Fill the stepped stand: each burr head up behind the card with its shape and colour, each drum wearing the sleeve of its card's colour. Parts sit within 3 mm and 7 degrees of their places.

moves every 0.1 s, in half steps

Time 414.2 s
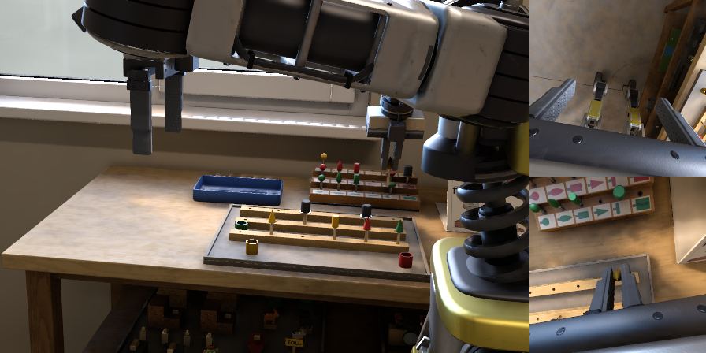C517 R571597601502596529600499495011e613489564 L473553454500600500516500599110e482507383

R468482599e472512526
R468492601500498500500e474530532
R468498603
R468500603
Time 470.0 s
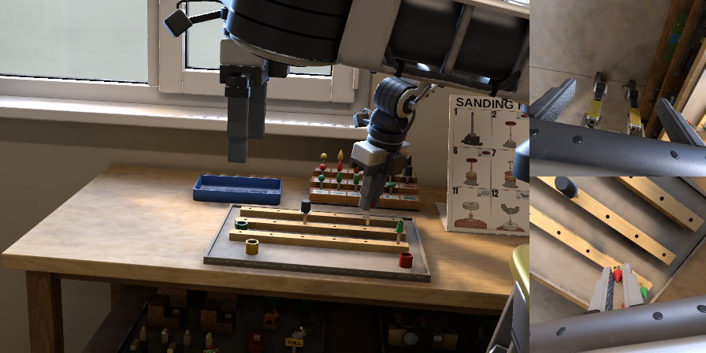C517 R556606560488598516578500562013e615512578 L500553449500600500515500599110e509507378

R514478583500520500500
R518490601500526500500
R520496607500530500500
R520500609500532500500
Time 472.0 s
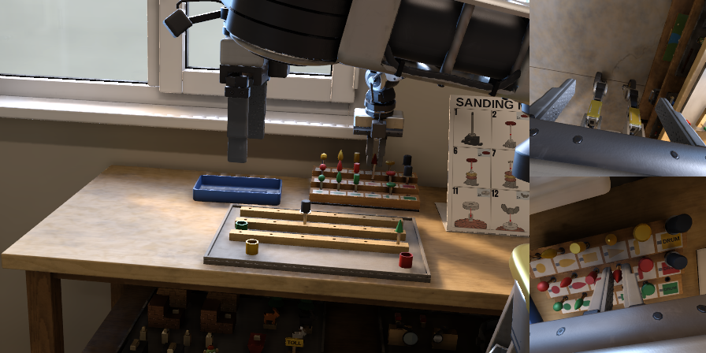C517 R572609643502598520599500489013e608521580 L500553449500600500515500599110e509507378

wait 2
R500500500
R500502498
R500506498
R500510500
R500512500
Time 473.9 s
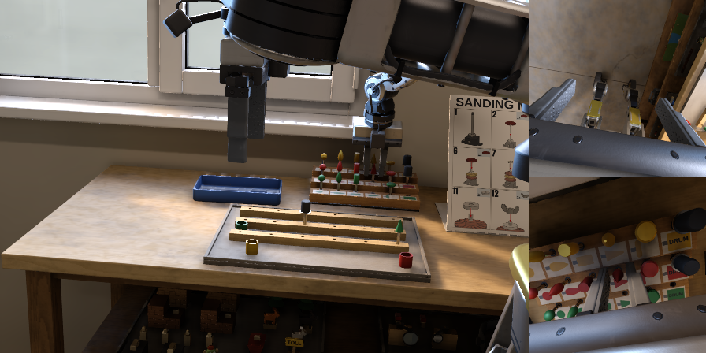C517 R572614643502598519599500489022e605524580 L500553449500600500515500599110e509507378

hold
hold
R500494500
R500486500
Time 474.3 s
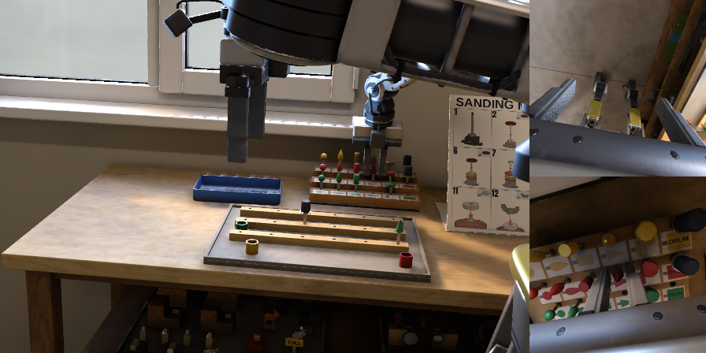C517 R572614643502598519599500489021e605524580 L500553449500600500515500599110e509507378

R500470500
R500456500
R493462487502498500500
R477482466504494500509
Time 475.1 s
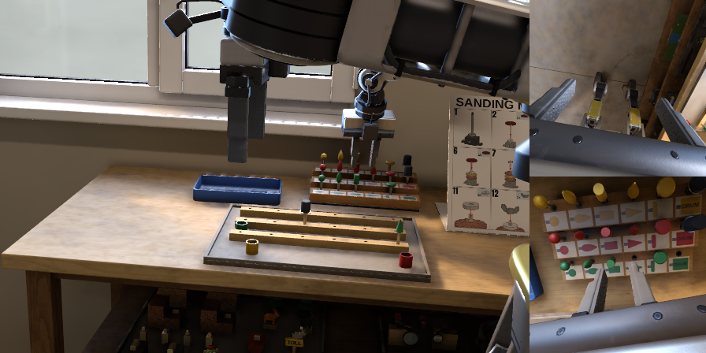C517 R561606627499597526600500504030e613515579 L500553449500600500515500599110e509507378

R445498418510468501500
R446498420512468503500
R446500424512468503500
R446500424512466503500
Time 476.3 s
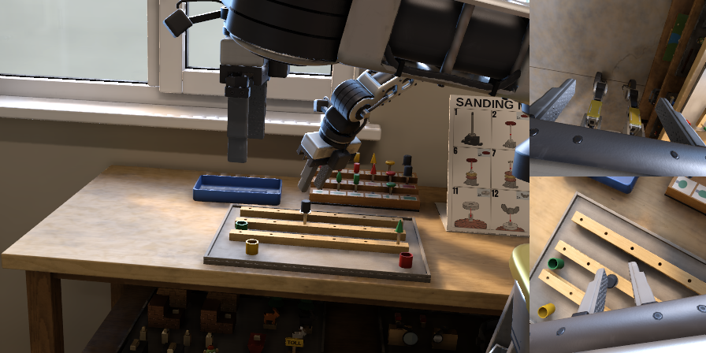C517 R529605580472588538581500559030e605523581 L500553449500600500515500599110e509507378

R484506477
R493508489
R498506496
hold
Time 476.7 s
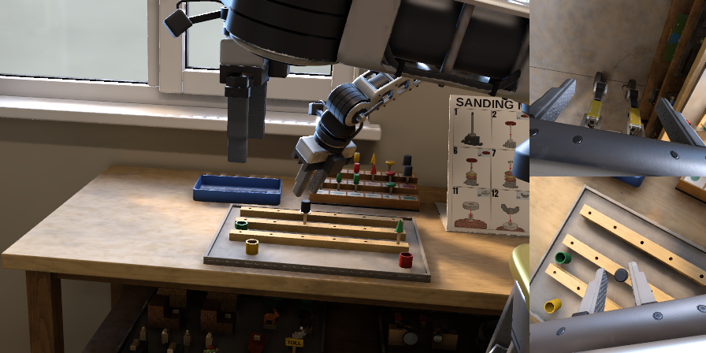C517 R527606576471588538580501560030e602526581 L500553449500600500515500599110e509507378

hold
R502514500
R502526500
R502530500
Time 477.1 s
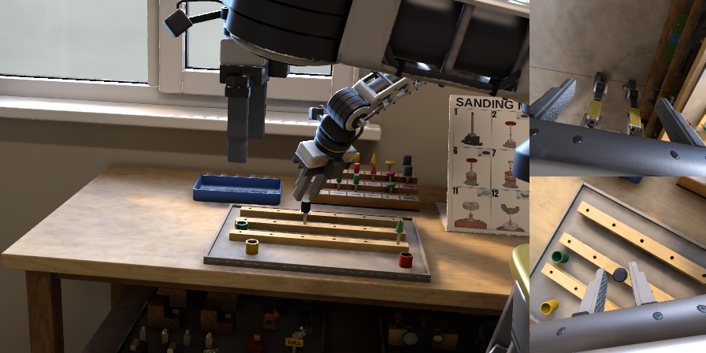C517 R527609576471588538580501560030e601527580 L500553449500600500515500599110e509507378

R500528500
R502522500
R502514500
R500506500
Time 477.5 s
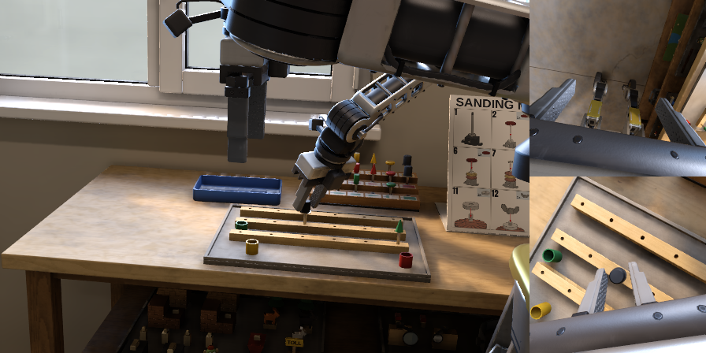C517 R527614576471588538580501560030e600529580 L500553449500600500515500599110e509507378

hold
hold
R500500500500500500480
hold
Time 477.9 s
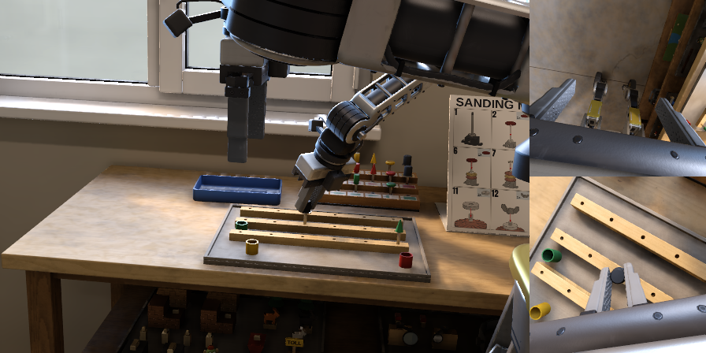C517 R527614576471588538580501560018e600529580 L500553449500600500515500599110e509507378

hold
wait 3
R500490500
R500480502
R504468506500502500500
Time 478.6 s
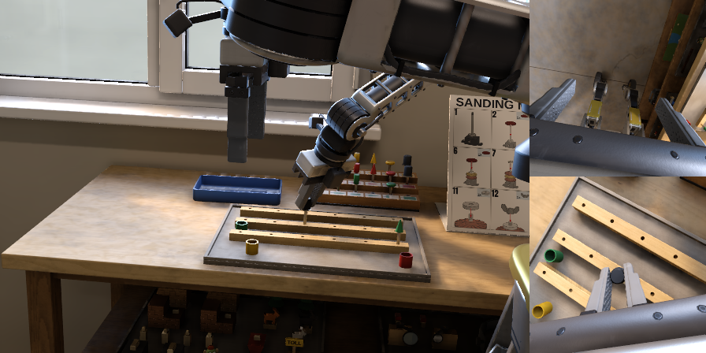C517 R527613576471588538580501560018e601528580 L500553449500600500515500599110e509507378

R513464511500506500500
R526476524500516500500
R539492537500526500500
R547500542500532498500
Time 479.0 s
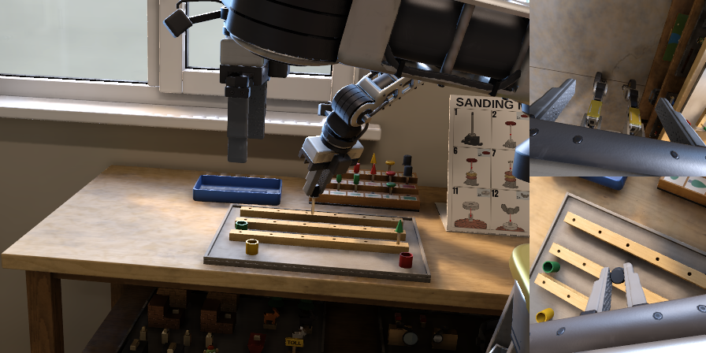C517 R533607581475588541587501550018e605523581 L500553449500600500515500599110e509507378

R547502542500536498500
R545500539500538500500
R541500535502538500500
R539500535502538500500
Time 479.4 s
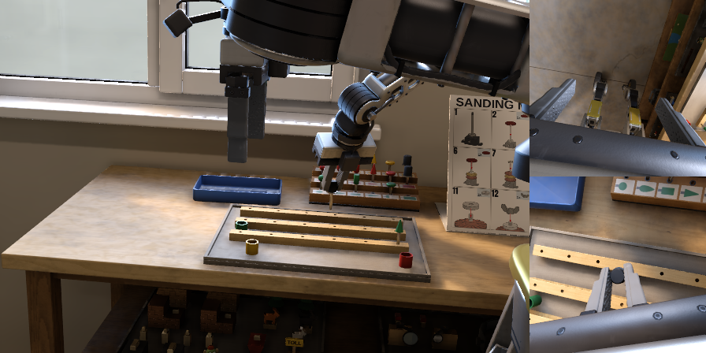C517 R541607589486588545596501528018e608520580 L500553449500600500515500599110e509507378

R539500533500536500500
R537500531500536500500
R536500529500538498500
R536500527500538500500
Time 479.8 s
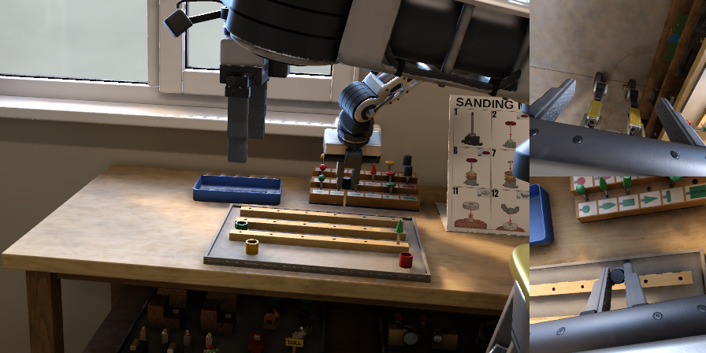C517 R551607597502588548600500496018e609518580 L500553449500600500515500599110e509507378

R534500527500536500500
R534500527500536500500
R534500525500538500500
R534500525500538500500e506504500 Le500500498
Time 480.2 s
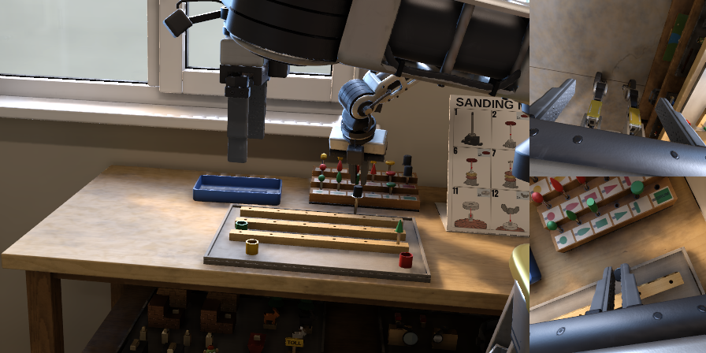C517 R558607603515588545595500468010e609518580 L500553449500600500515500599110e509507378

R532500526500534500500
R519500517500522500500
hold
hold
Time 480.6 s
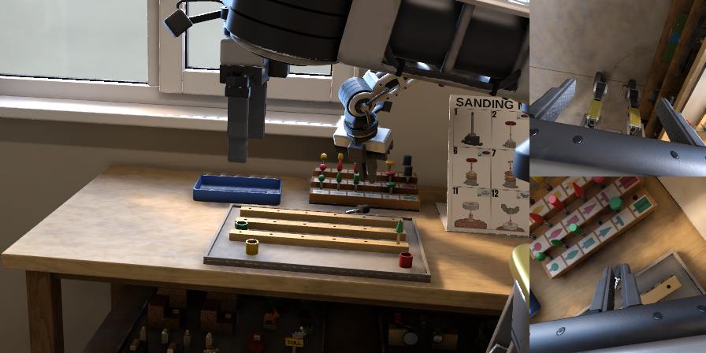C517 R563607606523588542588500452010e610518580 L500553449500600500515500599110e509507378

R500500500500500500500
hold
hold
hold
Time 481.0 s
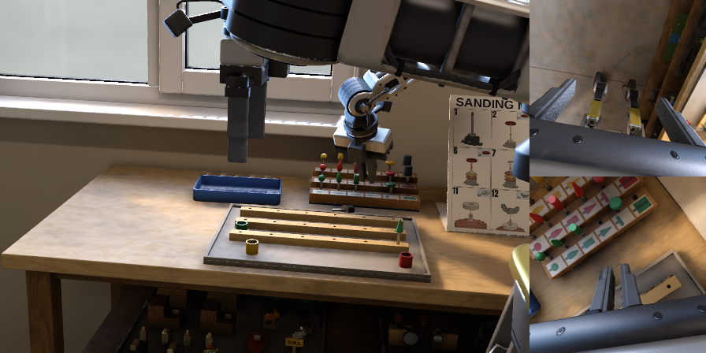C517 R563607606523588542588500452010e610518580 L500553449500600500515500599110e509507378

hold
R500500502500506500520
R500500502500516500500
R498500504500530500500
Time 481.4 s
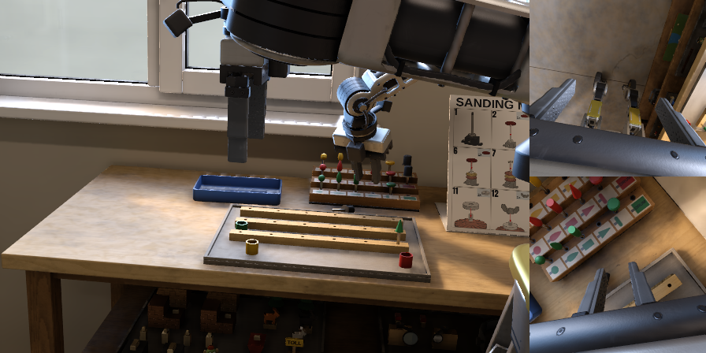C517 R563607607524588541586500449030e609519580 L500553449500600500515500599110e509507378

R498500506500544500500
R498500506500558500500
R500500506500570500500
R500500504500578500500
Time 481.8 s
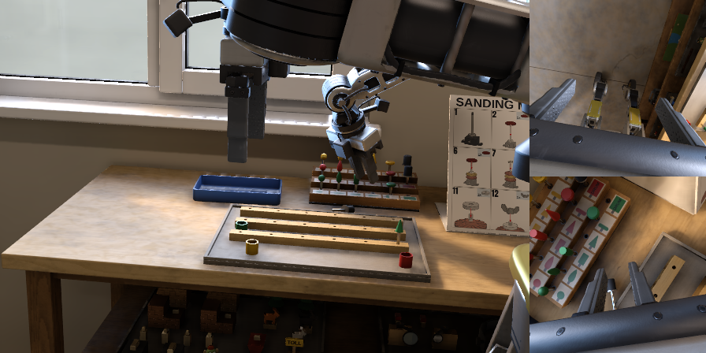C517 R563607608539588526555500417030e603524581 L500553449500600500515500599110e509507378

R498500502500582500500
R496500500500582500500
R496500500500582500500
R496502500500580500500
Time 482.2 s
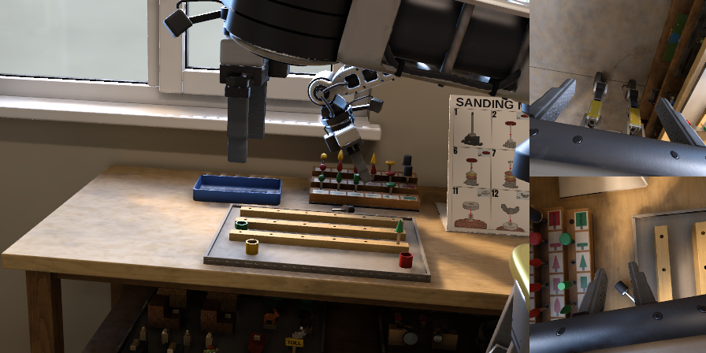C517 R562607608547588498495500400030e596530580 L500553449500600500515500599110e509507378

R494504500500580498500
R492506499500580498500
R492508499500582500500
R492508499500582500500
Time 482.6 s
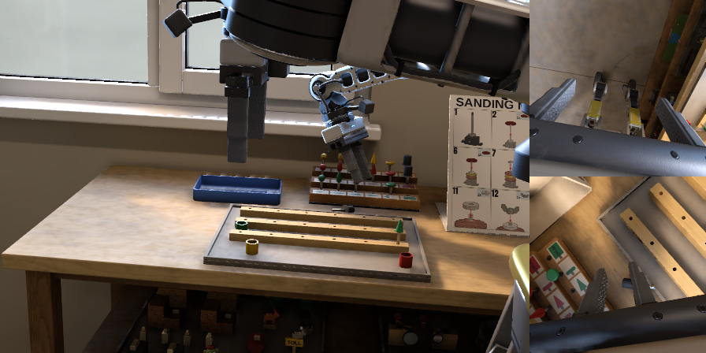C517 R561608608540588473445499417030e590534579 L500553449500600500515500599110e509507378

R490508499502582500500
R490510499502582500500
R490510501500582500500
R490510503500582500500
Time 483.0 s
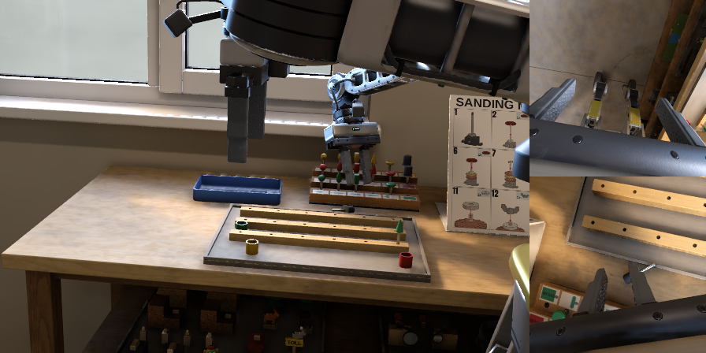C517 R558610608513588454404500473030e591536579 L500553449500600500515500599110e509507378

R490512503500582500500
R488512503500582500500
R488512505500580500500
R490510505500574500500
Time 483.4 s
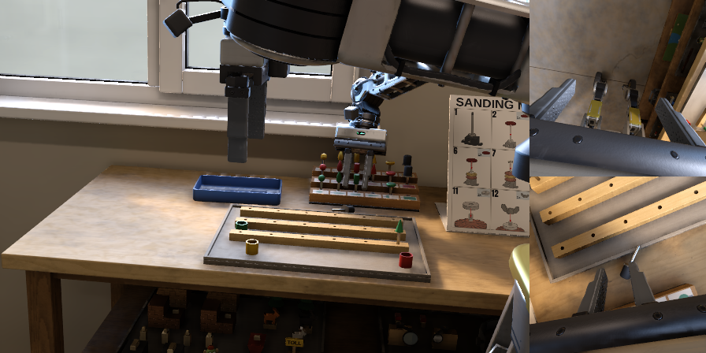C517 R556613608484588455406500534030e600532580 L500553449500600500515500599110e509507378

R492510505500566500500
R494512504500558500500
R494512504500548500500
R496512504500536500500
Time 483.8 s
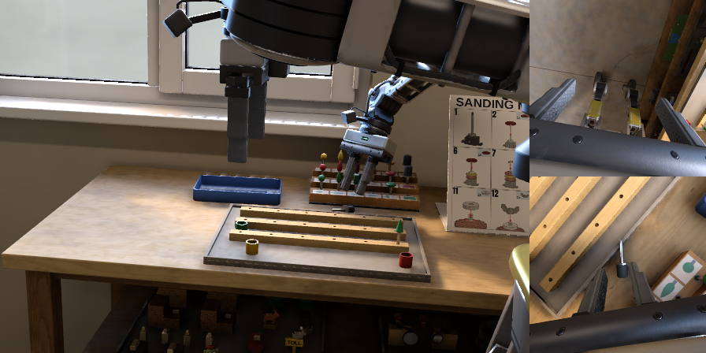C517 R555616609466588466430500571030e606524580 L500553449500600500515500599110e509507378

R496514502500524502500
R498516500500512500500
R500514502500504500500
hold
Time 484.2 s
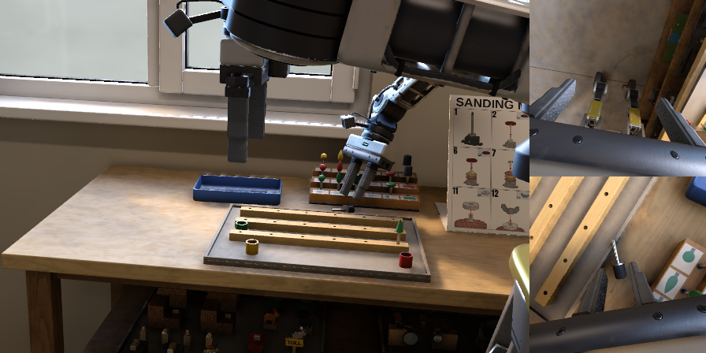C517 R554619610462588471439500579030e606524580 L500553449500600500515500599110e509507378

hold
hold
R498500498
R498502498
R498510498
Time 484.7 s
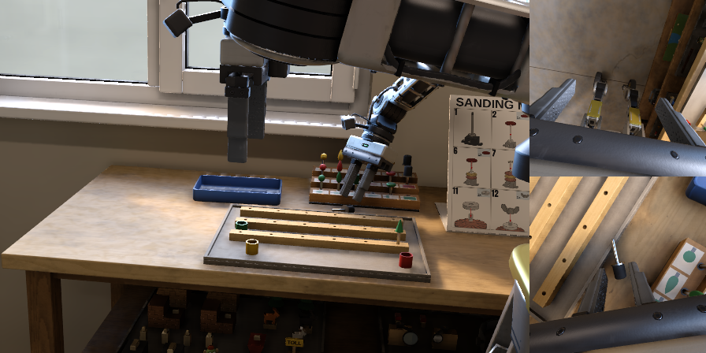C517 R554619610462588470439500579030e606524580 L500553449500600500515500599110e509507378

R498518498
R498524498
R500526500
R500524500
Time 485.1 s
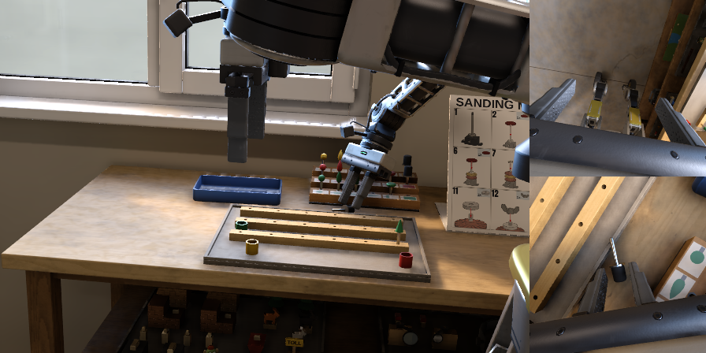C517 R554624609462588470439500579030e605529580 L500553449500600500515500599110e509507378

R500518500
R500512500
R502508500
R500504500
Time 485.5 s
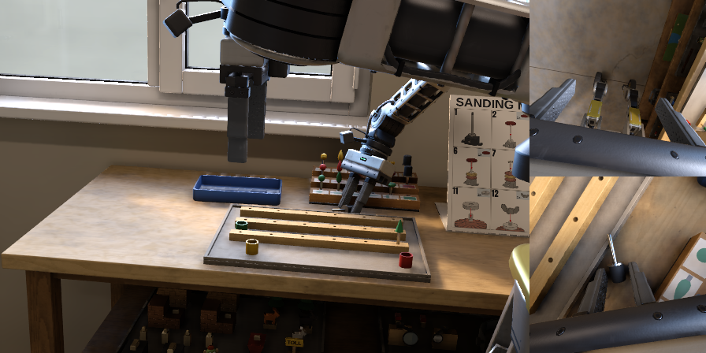C517 R554627609462588470439500579030e604531580 L500553449500600500515500599110e509507378

hold
hold
R500500500500500500480
hold
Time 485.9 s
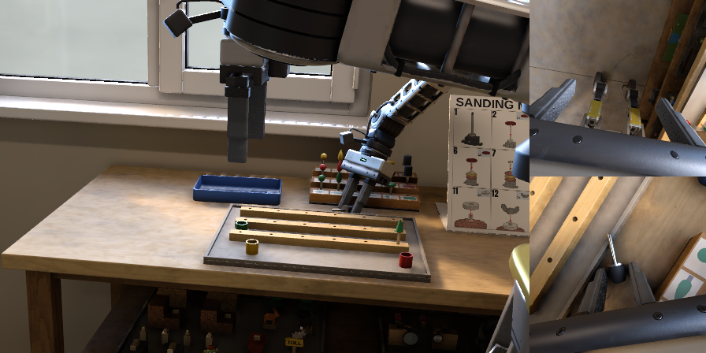C517 R554627609462588470439500579029e604531580 L500553449500600500515500599110e509507378

hold
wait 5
R502500500
hold
hold
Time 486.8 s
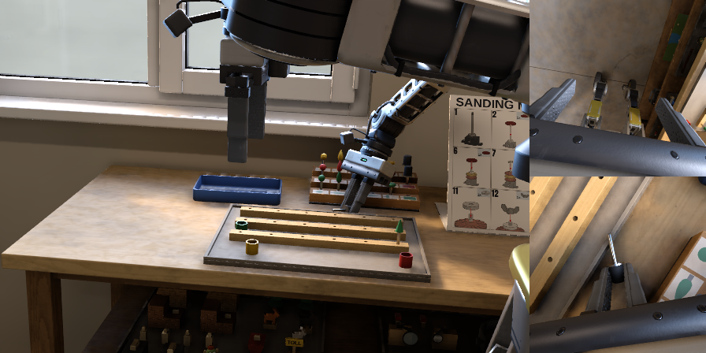C517 R554627609462588470439500579018e604531580 L500553449500600500515500599110e509507378

hold
R500492500
R500480500
R502468500504500496500
R504462502507498489500
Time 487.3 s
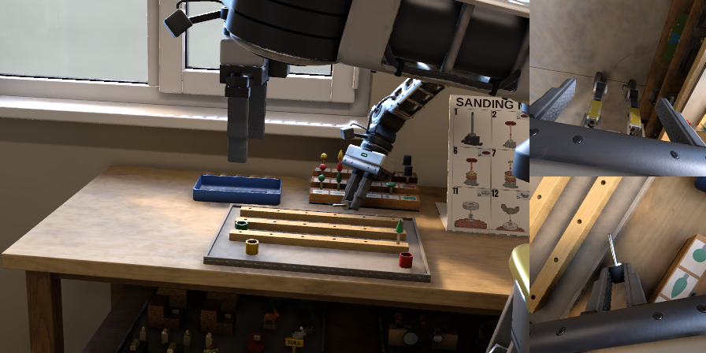C517 R554623609463588471439500579018e605527580 L500553449500600500515500599110e509507378

R506460504513498483500
R508462505518498477500
R513466507520496474500
R513470509522496474500
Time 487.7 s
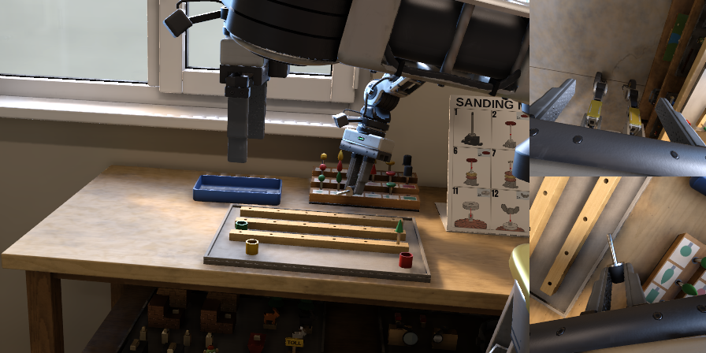C517 R556615610478596482437500578018e608517580 L500553449500600500515500599110e509507378

R517474511522498472500e512480497
R519474511522498472500
R519476513522496472500
R523480512524496472500
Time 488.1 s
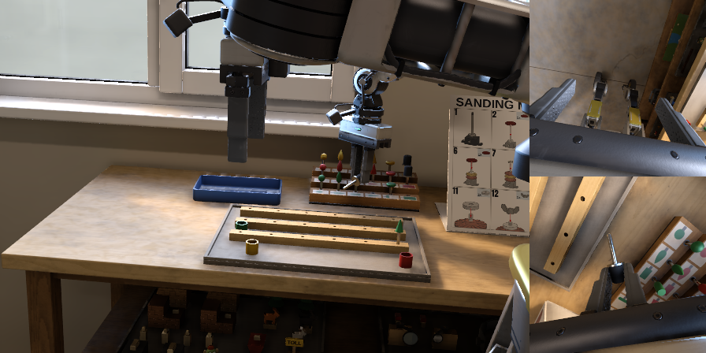C517 R560609613499600499435500576018e609514580 L500553449500600500515500599110e509507378

R525482514524496472500
R525482514524498472500
R527486514524498474500
R529488516522496474500
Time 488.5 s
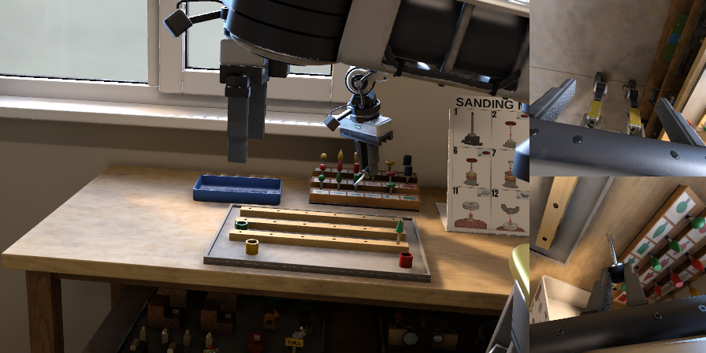C517 R565606616519597517434500575018e609513580 L500553449500600500515500599110e509507378

R529488518522496474500
R527492516524496474500
R527494516524498474500
R529494514524498474500
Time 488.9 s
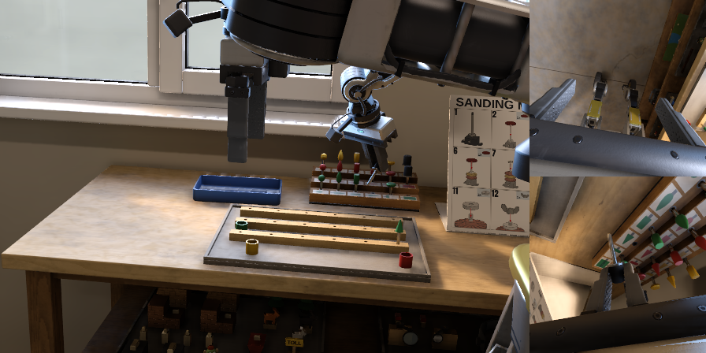C517 R572604619537587534432500573018e608516580 L500553449500600500515500599110e509507378

R529494516524496474500
R529494516524496474500
R529494516526498474500
R531496516526498474500
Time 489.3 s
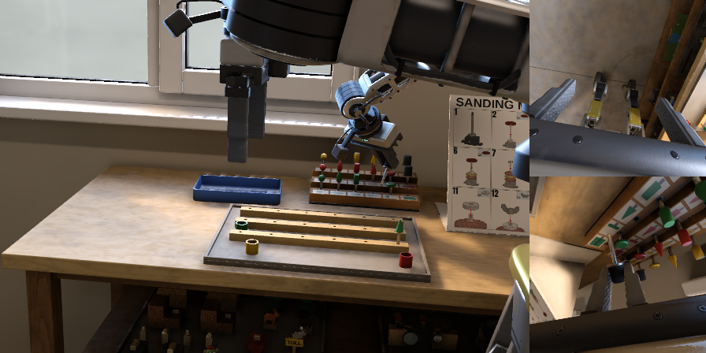C517 R577602622549572548430500572018e606521580 L500553449500600500515500599110e509507378

R533496515524496474500
R531496516524496474500
R529498516524498476500
R529502516523498480500
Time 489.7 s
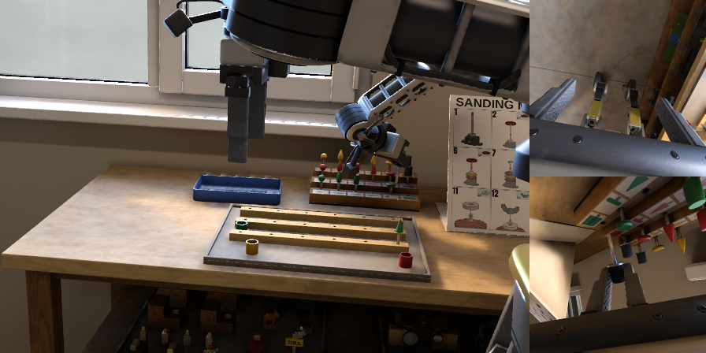C517 R585601626561549562429500570018e604527580 L500553449500600500515500599110e509507378

R527508514519496482500
R523512510515498485500
R519520507509500491500
R512524505504500496500
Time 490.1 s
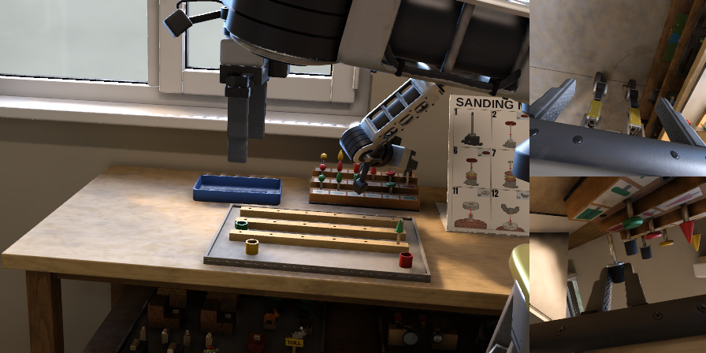C517 R590604629565534568428500569018e603534579 L500553449500600500515500599110e509507378

R506522504
R502516502
hold
hold
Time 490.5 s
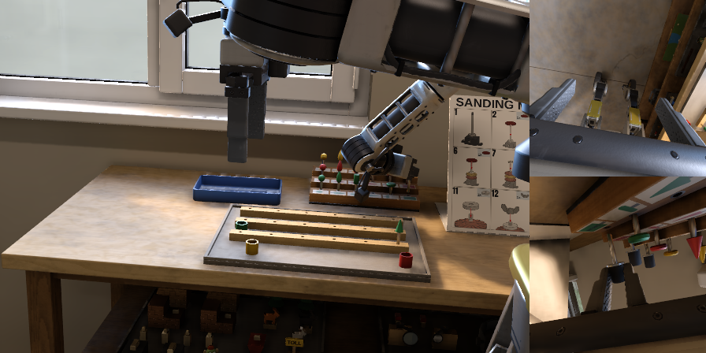C517 R591608629565534568428500569018e603537579 L500553449500600500515500599110e509507378

hold
R500502498
R500504498
R500508498
R500510500
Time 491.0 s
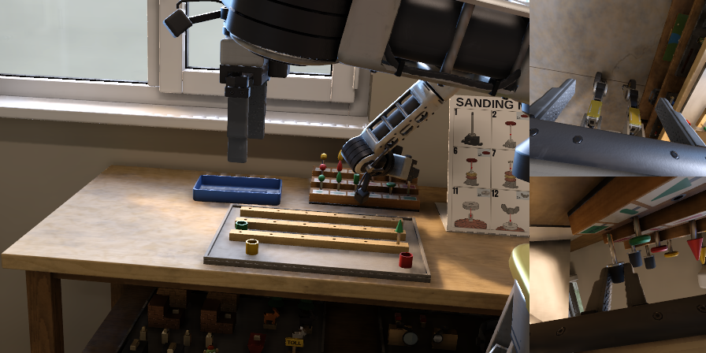C517 R591609629565534568428500569018e603537579 L500553449500600500515500599110e509507378

R500510500
R500510500
R500512500
R500512500
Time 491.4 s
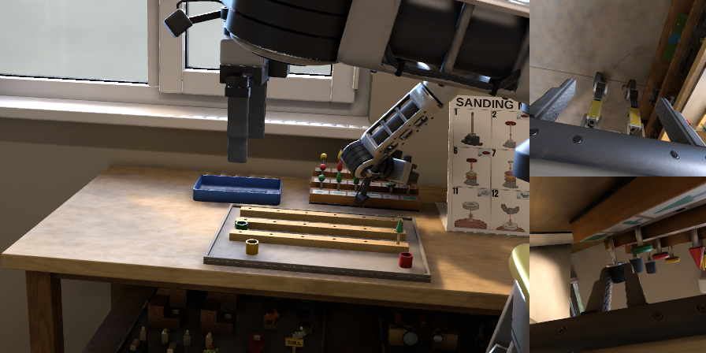C517 R591611629565534568428500569018e602539578 L500553449500600500515500599110e509507378

R500512500
R500512500
R498510500
R500506500
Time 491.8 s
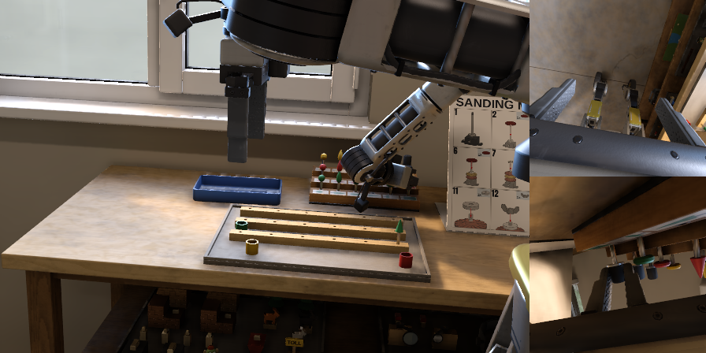C517 R591614629565534568428500569018e601541578 L500553449500600500515500599110e509507378

hold
R500502498
hold
hold
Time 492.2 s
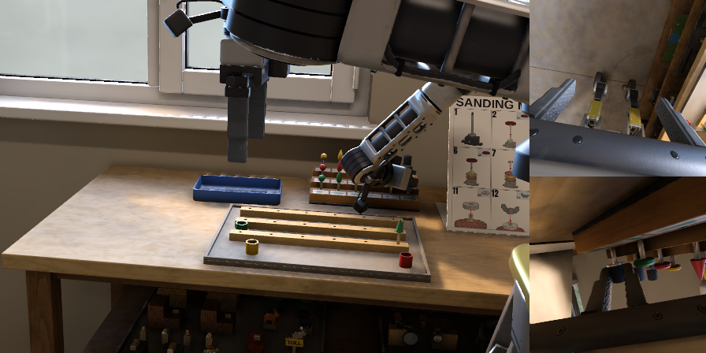C517 R591614629565534568428500569018e601542578 L500553449500600500515500599110e509507378

hold
R500500500500500500510
R500500500500500500507
hold
hold
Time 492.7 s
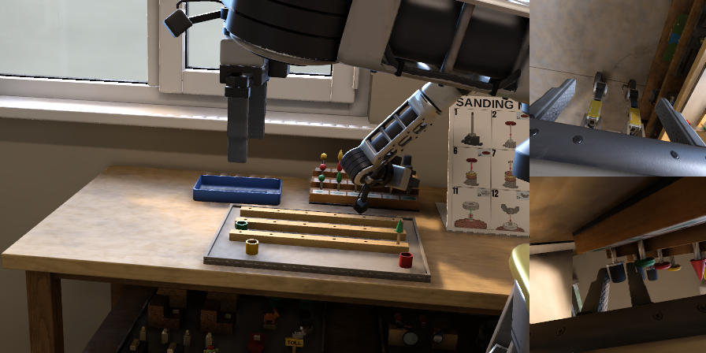C517 R591614629565533568428500569025e601542578 L500553449500600500515500599110e509507378

R500496500
R500486500
R496474500498500502500
R488460497494500506500
